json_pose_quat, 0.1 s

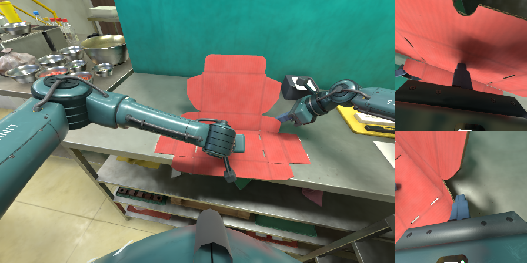R 595 -256 41, 37 51 -77, 82 -57 2, 0. L 478 -66 18, 62 -20 -76, 10 98 -18, 0. Base. Head 4 44. Camera 109 5 429, 72 5 -69, 6 -100 0
{"right": {"position": [0.595, -0.256, 0.041], "rotation": [0.149, -0.834, -0.439, -0.301], "gripper": 0.000}, "left": {"position": [0.478, -0.066, 0.018], "rotation": [0.330, 0.018, 0.939, -0.100], "gripper": 0.000}, "base": [0.000, 0.000, 0.000], "head": [0.063, 0.763]}

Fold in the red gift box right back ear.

{"right": {"position": [0.555, -0.235, 0.039], "rotation": [0.142, -0.846, -0.421, -0.295]}, "left": {"position": [0.478, -0.066, 0.011], "rotation": [0.323, 0.019, 0.941, -0.099]}}
